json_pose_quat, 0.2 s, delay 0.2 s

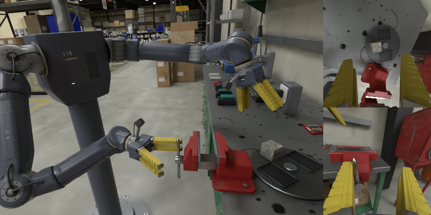R 611 -16 96, 98 19 -1, 19 -98 1, 110. L 777 285 190, 42 3 -91, 84 -39 38, 110. Camera 914 -388 480, -62 68 -40, 75 65 -6
{"right": {"position": [0.611, -0.016, 0.096], "rotation": [0.064, -0.706, -0.072, -0.702], "gripper": 0.110}, "left": {"position": [0.777, 0.285, 0.190], "rotation": [0.108, 0.814, 0.539, 0.187], "gripper": 0.110}}

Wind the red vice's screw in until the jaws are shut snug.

{"right": {"position": [0.648, -0.075, 0.046], "rotation": [0.067, -0.705, -0.068, -0.703]}}
